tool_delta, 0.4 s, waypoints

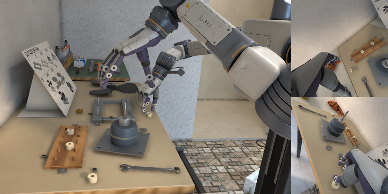R 35 368 975, 0 100 0, -72 0 -70, 20, tips 15 22 124, 15 72 126, 7 43 74, -10 40 66, -22 39 60. L -33 156 593, 0 100 0, 99 0 15, 96, tips 15 12 123, 21 -106 124, 4 -106 125, -13 -107 122, -28 -104 102. Base. Camera 414, 2 31 95, 100 -6 0

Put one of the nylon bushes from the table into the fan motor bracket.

R477469495500500474501t500500500i500500500m500500500r500500499l500500500 L500500500
